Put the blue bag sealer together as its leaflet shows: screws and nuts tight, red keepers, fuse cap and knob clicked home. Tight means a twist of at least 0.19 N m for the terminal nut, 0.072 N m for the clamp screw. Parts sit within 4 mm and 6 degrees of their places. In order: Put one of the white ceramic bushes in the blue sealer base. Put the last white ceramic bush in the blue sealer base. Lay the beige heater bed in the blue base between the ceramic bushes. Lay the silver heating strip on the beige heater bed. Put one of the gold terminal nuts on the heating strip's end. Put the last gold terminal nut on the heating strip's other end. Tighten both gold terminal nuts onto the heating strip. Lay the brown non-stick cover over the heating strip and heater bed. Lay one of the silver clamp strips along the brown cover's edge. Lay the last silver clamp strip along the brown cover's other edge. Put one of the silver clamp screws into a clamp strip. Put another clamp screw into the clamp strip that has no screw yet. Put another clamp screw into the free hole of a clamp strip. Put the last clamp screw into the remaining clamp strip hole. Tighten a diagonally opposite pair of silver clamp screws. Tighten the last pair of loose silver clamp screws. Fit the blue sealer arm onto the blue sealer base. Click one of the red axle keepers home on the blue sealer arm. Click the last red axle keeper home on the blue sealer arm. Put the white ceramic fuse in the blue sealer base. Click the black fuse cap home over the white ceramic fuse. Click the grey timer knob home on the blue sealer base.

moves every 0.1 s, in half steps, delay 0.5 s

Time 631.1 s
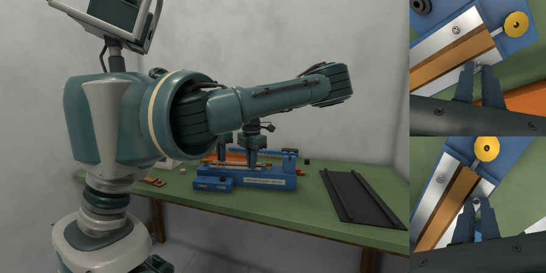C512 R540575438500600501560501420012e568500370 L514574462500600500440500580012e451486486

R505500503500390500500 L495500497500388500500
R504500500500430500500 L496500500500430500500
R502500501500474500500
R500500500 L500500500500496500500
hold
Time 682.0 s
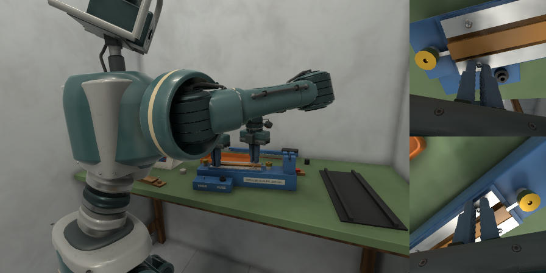C512 R546576452500600501566501425008e565503381 L507574447500600500566500425008e449499491

R498500504498402499500 L504500497500404500500e506486494
R496500503498382499500 L505500496500384500500
R494500503500382500500 L507500495500382500500
R493502501500384500500 L506500497499384502500
R493500501500382500500 L505500498500384500500e507486492
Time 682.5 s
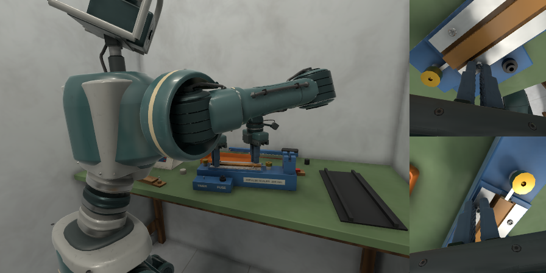C512 R547576452500600501539501408008e565502380 L507574448500600500541499409008e449500491

R496498500500382500500 L504500500500382500500
R496500500500392500500 L506500501500390500500
R496502498500432500500e499498502 L504500502500432500500
R498500499500474500500 L502500501500476500500
hold
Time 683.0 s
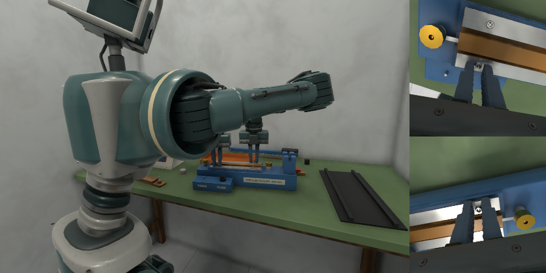C512 R545576452500600501599500484012e565504381 L508574447500600499599500485012e451497490

hold
R504500502500550500494 L496500498500548500494
R505500503500598500500 L494500499500598500500e499504502
R506500501500616500500 L493500501500616500500
R506500501500616500500 L493500501500616500500
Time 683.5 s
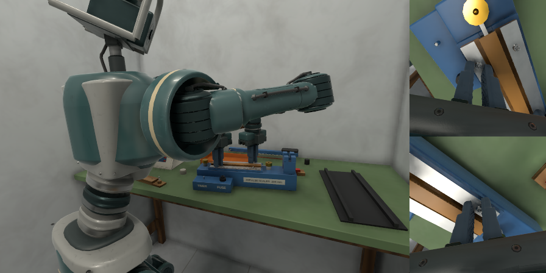C512 R544576452500600500583500555012e565505381 L509574447500600499583500556012e451495488

R505500498500618500500 L494500503500616500497
R506500497500618500497e500488496 L494500503500618500500
R506500497500616500500 L495500504500618500500
R505500496500608500500 L497500505500608500500
R505500496500570500500 L498500504500568500500e500500500
